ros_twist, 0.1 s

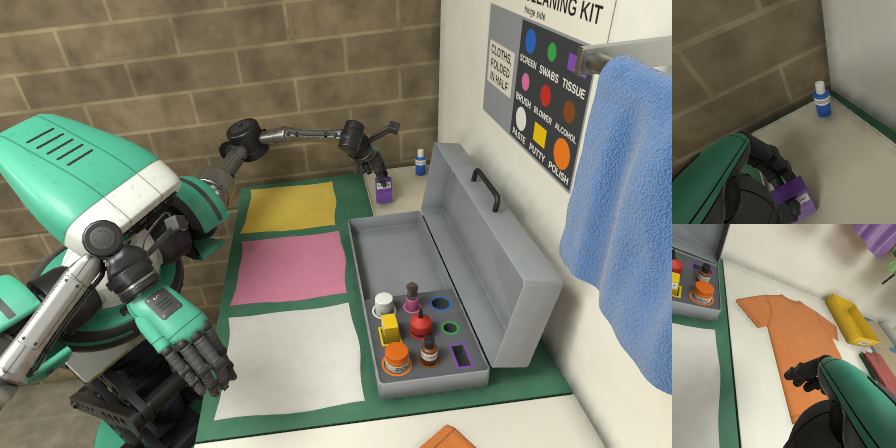R 488 -92 173, 0 0 -100, 100 0 0, 96, tips 15 -12 123, 21 106 124, 4 106 125, -13 107 122, -28 104 102. L 369 659 79, 26 17 -95, 55 -83 0, 13, tips 15 -32 125, 24 -61 125, 6 -60 126, -10 -40 59, -21 -40 54. Base. Camera 967 -340 707, -52 66 -55, 82 56 -10

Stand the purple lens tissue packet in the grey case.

right_twist: {linear: {x: 0.000, y: 0.000, z: 0.000}, angular: {x: 0.00, y: 0.00, z: 0.00}}
right_gripper: {position: 0.096}
right_thumb: {thumb_x: 0.000, thumb_y: 0.000, thumb_z: 0.000}
right_index: {index_x: 0.000, index_y: 0.000, index_z: 0.000}
right_middle: {middle_x: 0.000, middle_y: 0.000, middle_z: 0.000}
right_ring: {ring_x: 0.000, ring_y: 0.000, ring_z: 0.000}
right_little: {little_x: 0.000, little_y: 0.000, little_z: 0.000}
left_twist: {linear: {x: 0.002, y: -0.004, z: 0.122}, angular: {x: 0.01, y: -0.04, z: 0.00}}
left_gripper: {position: 0.000}
left_thumb: {thumb_x: 0.000, thumb_y: 0.000, thumb_z: 0.000}
left_index: {index_x: 0.000, index_y: 0.000, index_z: 0.000}
left_middle: {middle_x: 0.000, middle_y: 0.000, middle_z: 0.000}
left_ring: {ring_x: 0.000, ring_y: 0.000, ring_z: 0.000}
left_little: {little_x: 0.000, little_y: 0.000, little_z: 0.000}
cmd_vel: {linear: {x: 0.000, y: 0.000}, angular: {z: 0.00}}
